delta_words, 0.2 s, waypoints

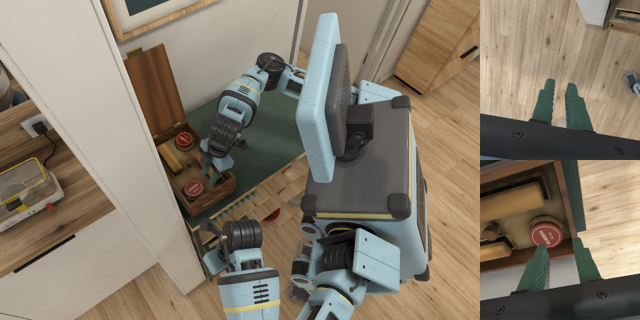R -96 912 513, -27 95 -16, 57 2 -82, 33. L -61 878 214, -31 94 -10, 76 32 56, 16. Base. Camera 1918, 0 85 53, 100 0 0

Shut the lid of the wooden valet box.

R left 17 up 37 away 34 tipnear 1 cw 3 tipleft 6 L right 0 B500500500
